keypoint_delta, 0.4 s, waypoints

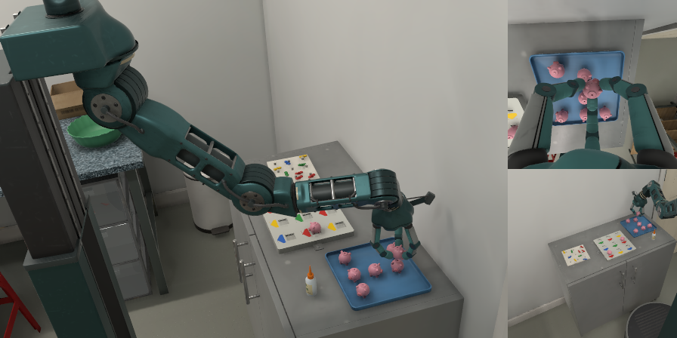R 251 861 945, 14 99 -4, -33 1 -94, 26, tips 0 -22 152, 18 11 152, -18 11 152. Base. Camera 943, -6 53 84, 99 11 0

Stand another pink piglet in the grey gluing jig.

R465502541489500499545494528t500508497i489494495m511494495 B500500500
